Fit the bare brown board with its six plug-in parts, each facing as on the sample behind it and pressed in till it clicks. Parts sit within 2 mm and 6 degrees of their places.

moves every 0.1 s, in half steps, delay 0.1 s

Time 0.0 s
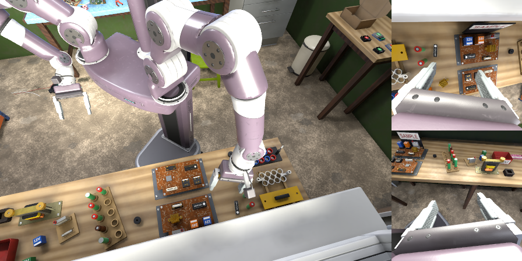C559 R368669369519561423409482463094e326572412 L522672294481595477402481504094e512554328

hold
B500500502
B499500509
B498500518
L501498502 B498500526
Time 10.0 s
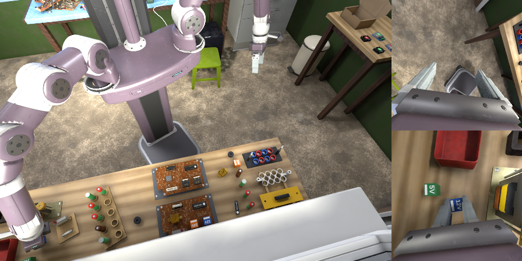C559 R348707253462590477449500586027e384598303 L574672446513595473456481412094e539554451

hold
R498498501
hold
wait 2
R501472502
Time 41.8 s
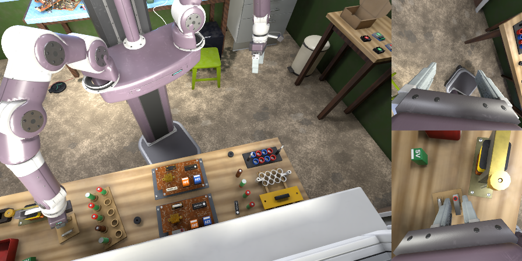C559 R364704270465591478447500585028e394590313 L574672446513595473456481412094e539554451

hold
hold
hold
R500500500498500501472
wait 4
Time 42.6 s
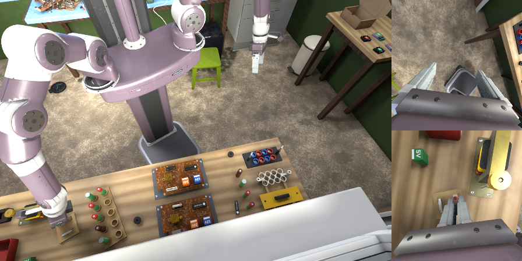C559 R364704270465591478447500585011e394590313 L574672446513595473456481412094e539554451

hold
R501472502
R501446502500498500500
R505436502502488499500
R510438503502476499500
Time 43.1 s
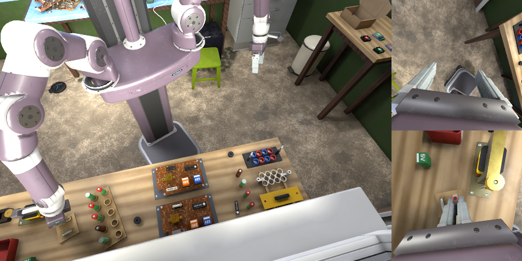C559 R364697270465591477446500584011e394582315 L574672446513595473456481412094e539554451

R521444504500466500500
R531454507500462500500
R541466510502462499500
R548474511502462499500
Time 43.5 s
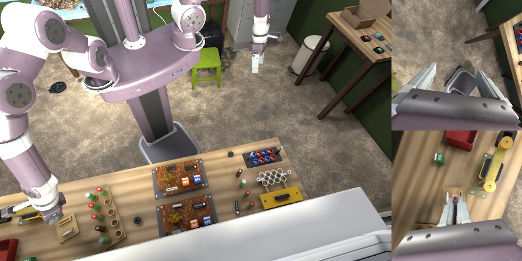C559 R370686271471591469427500568011e396572321 L574672446513595473456481412094e539554451

R552480511499460498500
R555486512499460498500
R555490514500460500500
R555492514500462500500
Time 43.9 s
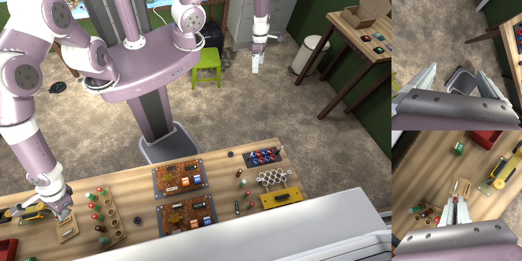C559 R381682273481591463410500544011e401570329 L574672446513595473456481412094e539554451

R556496512501462497500
R556498512501462497500
R557498514500460500500
R557498514500460500500
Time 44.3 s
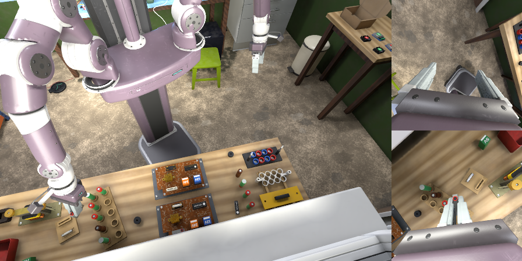C559 R393681276493591459402500518011e405570336 L574672446513595473456481412094e539554451

R556500516501462497500
R555500514501462497500
R555500514499462498500
R556500516499460498500
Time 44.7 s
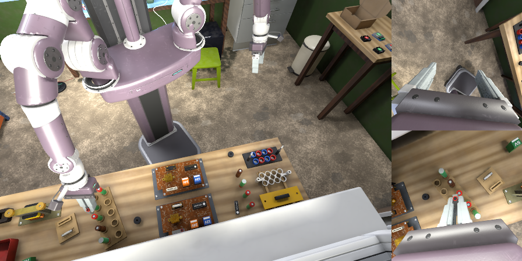C559 R406681279504591459401500489011e408570339 L574672446513595473456481412094e539554451

R556500516499460498500
R556500516500462500500
R554500517500462500500
R554500517499462498500
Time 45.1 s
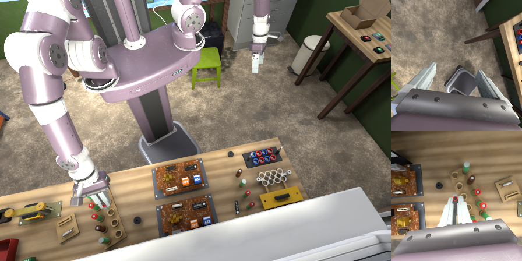C559 R418681282516591462408500461011e411569340 L574672446513595473456481412094e539554451

R556498516499460498500
R556498516502460499500
R555500519502462499500
R555500519500462500500
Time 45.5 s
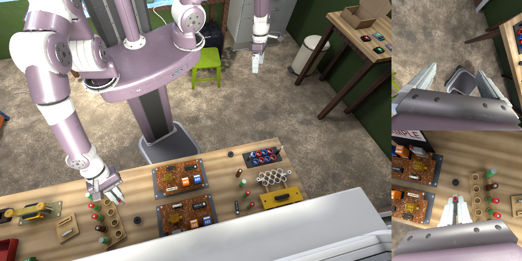C559 R429681286525591467421500439011e413569339 L574672446513595473456481412094e539554451

R554498517499462498500
R554498517501462497500
R554498517501460497500
R552500518500460500500
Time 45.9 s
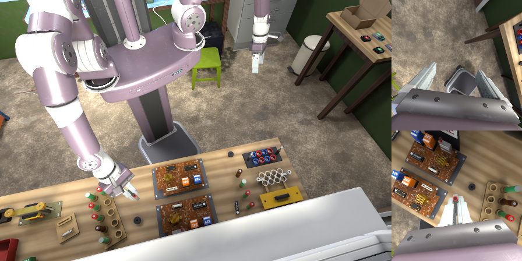C559 R441681289533591475441500419011e417568337 L574672446513595473456481412094e539554451

R552500518500462500500
R553500520499462498500
R553502520499462498500
R552506518502462499500
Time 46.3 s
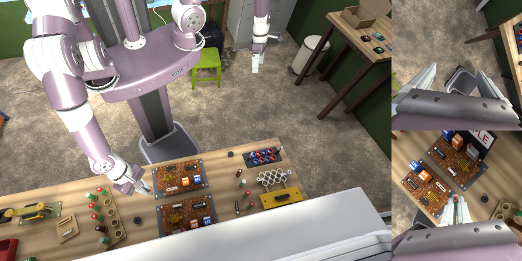C559 R452682293539591486466500406011e422569335 L574672446513595473456481412094e539554451

R551510518502462499500
R551512518501462497500
R548518517499462498500
R543524515499462498500
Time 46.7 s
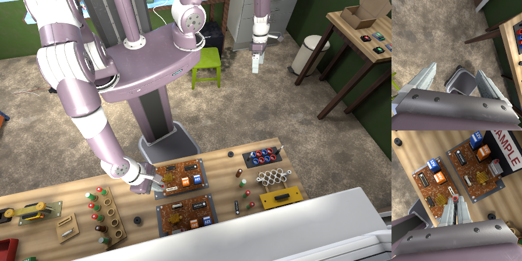C559 R464684297541591498494500400011e428572332 L574672446513595473456481412094e539554451

R531536513499464498500
R522546511499470498500
R509548507500482500500
R501540502
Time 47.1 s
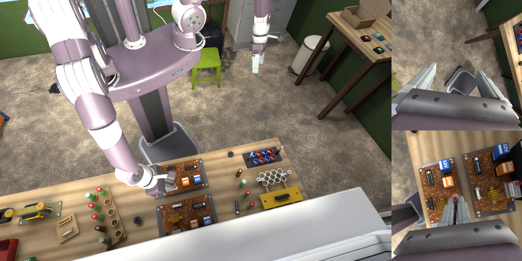C559 R472693301541591510522500402011e434582327 L574672446513595473456481412094e539554451

R497524499
hold
hold
hold
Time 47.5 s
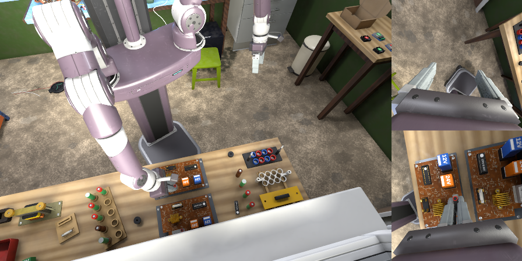C559 R472698300540591510523500403011e435585326 L574672446513595473456481412094e539554451

hold
R493500505499500498500
R490502508
R493508505
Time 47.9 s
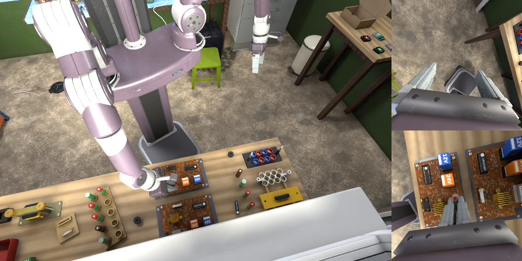C559 R471698301541591509523500403011e434585327 L574673446513595473456481412094e539554451

R496514501
R498512501
R498508501
R498508501
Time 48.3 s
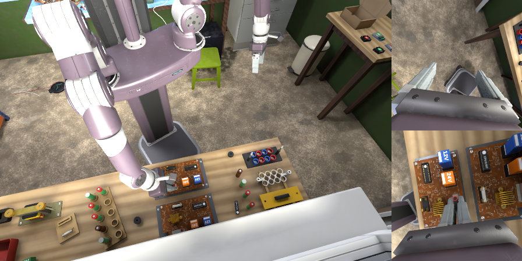C559 R471700301541591509523500403011e434587327 L574672446513595473456481412094e539554451

hold
hold
R498514501
R498520501
R498522501
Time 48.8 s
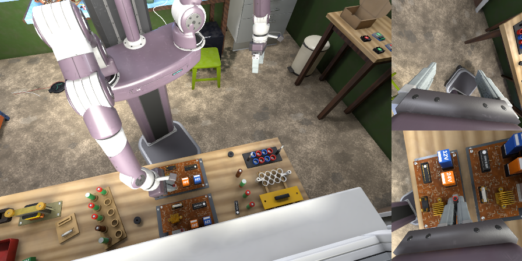C559 R471701301541591509523500403011e434588326 L574673447513595473456481412094e539554451

R496520501
hold
hold
hold
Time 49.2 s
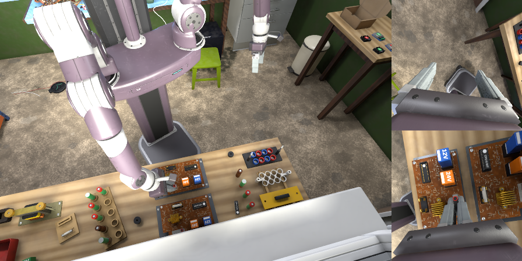C559 R471701301542590509523499403011e434588326 L574673447513595473456481412094e539554451

R496508501
R496496501
R496494501
hold
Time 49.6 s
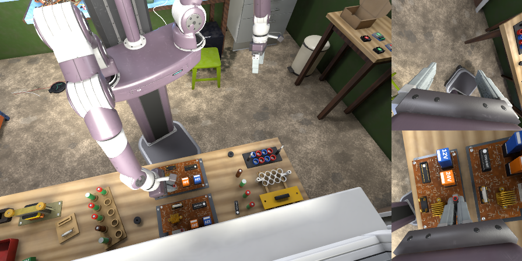C559 R471701301541591510523500403011e434588326 L574673446513595473456481412094e539554451

L497498503
R496494501
R496494501500500500510
hold
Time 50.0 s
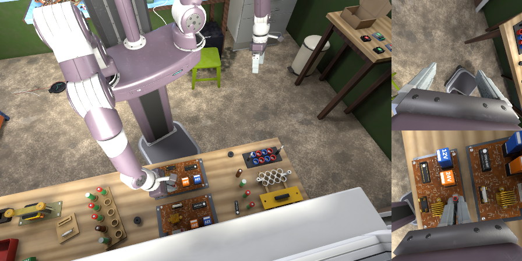C559 R471701301541591509523499403011e434588327 L574672446513595473456481412094e539554451

hold
hold
hold
hold
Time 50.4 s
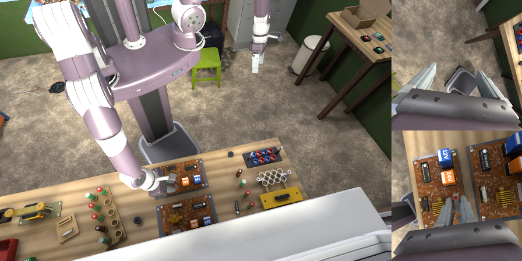C559 R471700302541591509523500403021e434587327 L574672446513595473456481412094e539554451

R498472501500498500519
R496448500500502500500
R484444493500512500500
R471452486500524500500
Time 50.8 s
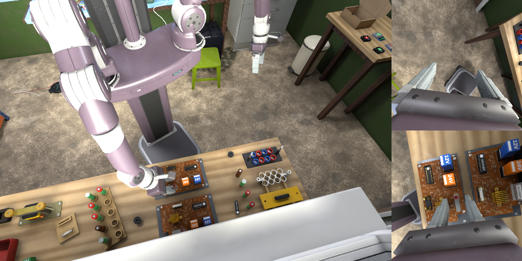C559 R470694301541591508521499402040e433582328 L574673446513595473456481412094e539554451

R459464480502534499500
R454476477502538499500
R451486475500538500500
R449490475501538502500
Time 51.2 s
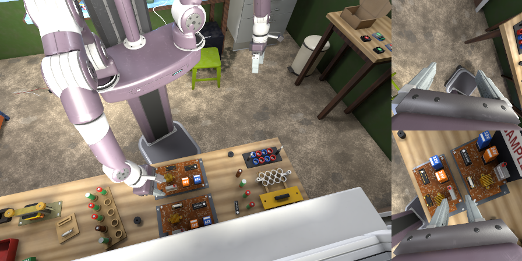C559 R461687296542591497494500400040e426574330 L574672446513595473456481412094e540554451

R450494477501538502500
R449494475500538500500
R447496476500538500500
R449498475500538500500
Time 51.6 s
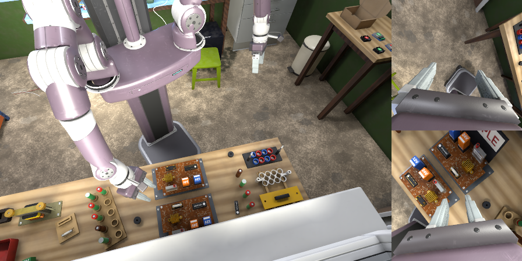C559 R450685291540591486466500406040e421572332 L574673446513595473456481412094e540554451

R449500475501538502500
R449498475499540503500
R448500478498540501500
R448500478500538500500
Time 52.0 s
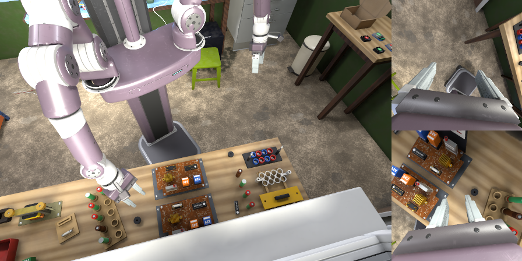C559 R439685286534591475440500420040e416572333 L574672446513595473456481412094e540554451

R447500476501538502500
R447498476501538502500
R448500478500538500500
R448500478498538501500
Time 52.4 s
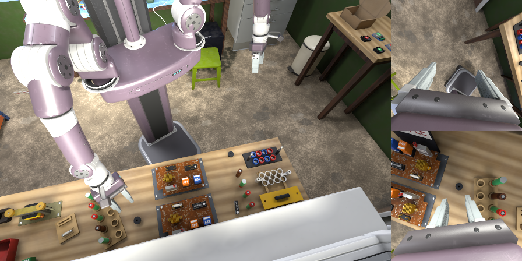C559 R430685281527591468423500437040e414572333 L574672446513595473456481412094e540554451

R448498478498538501500
R447498476501540502500
R448500478501538502500
R446500479500538500500
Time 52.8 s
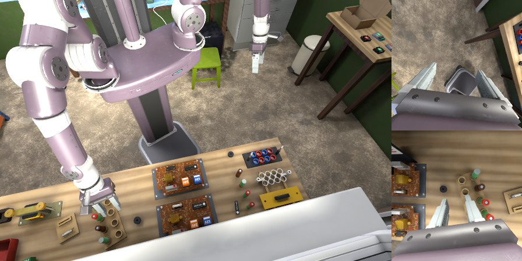C559 R419685276516591462408500461040e411573333 L574672446513595473456481412094e540554451

R446498479500538500500
R446498479499540503500
R448498478499538503500
R448498478500538500500
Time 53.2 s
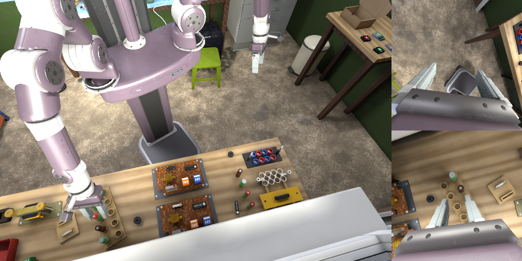C559 R406685271503591459400500492040e408574330 L574672446513595473456481412094e540554451

R446500479500538500500
R447500480500538500500
R447498480498540501500
R447498480499540503500
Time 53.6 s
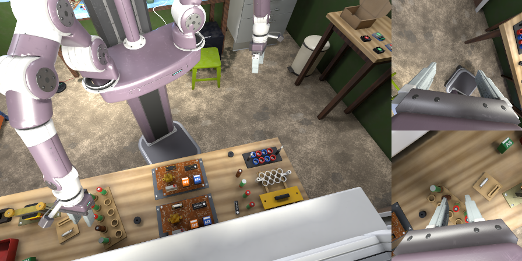C559 R396686267494591459401501517040e405574327 L574672446513595473456481412094e539554451

R449500480501538502500
R449502482500538500500
R447504480500538500500
R448504482501538502500
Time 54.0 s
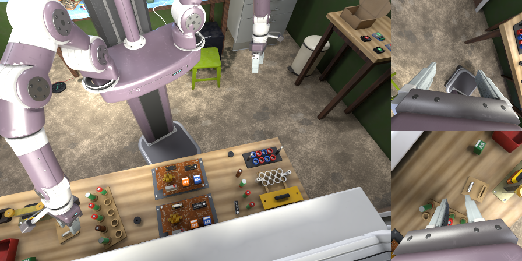C559 R384686262481591464412500548040e402576320 L574672446513595473456481412094e539554451

R450508483501538502500
R450512483498538501500e490530485
R455520484498538501500
R461528490500538500500
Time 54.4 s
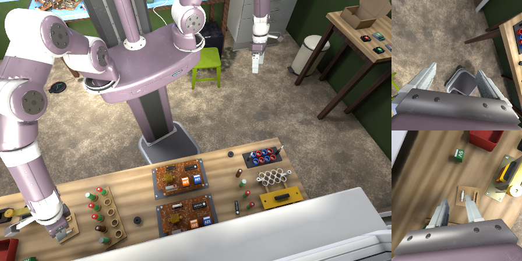C559 R373690258471591471429500570040e399581316 L574673446513595473456481412094e539555451

R476534494501536502500
R489538500501532502500
R496524501498520501500
R498508501498508501500
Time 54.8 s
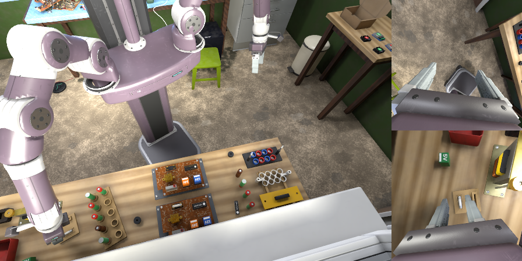C559 R370696258465591478446500584040e399588313 L574672446513595473456481412094e539555451

hold
R501498502
R501500502500500500474
R497514503
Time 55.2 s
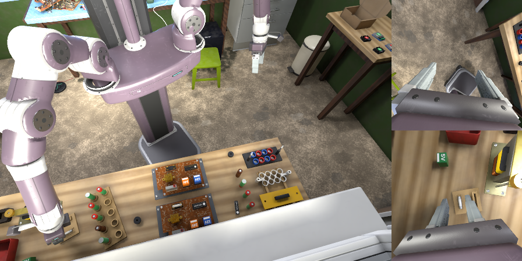C559 R370697258465591478447500585039e399590313 L574672446513595473456481412094e539555451

R494530507
R494540507
R496544506
R499536503
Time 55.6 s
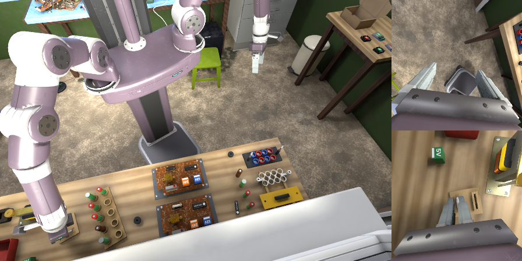C559 R369704259465591479447500585014e399595312 L574672446513595473456481412094e539555451

R500526500
R500512500
hold
hold
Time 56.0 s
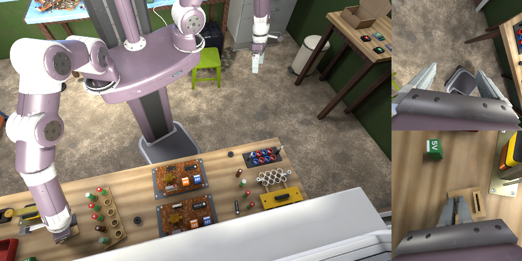C559 R369708259465591478447500585014e399600312 L574672446513595473456481412094e539555451

R499502503500500500486
hold
hold
hold
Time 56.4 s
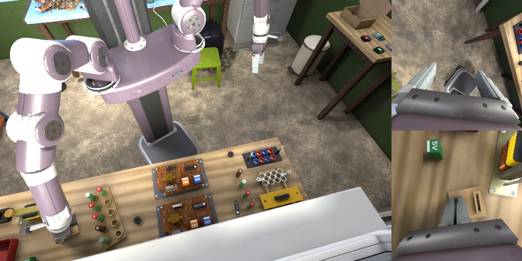C559 R369708259465591478447500585009e399600312 L574672446513595473456481412094e539555451

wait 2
R499482503
R499460503
R500434500
R501420502
R501412502
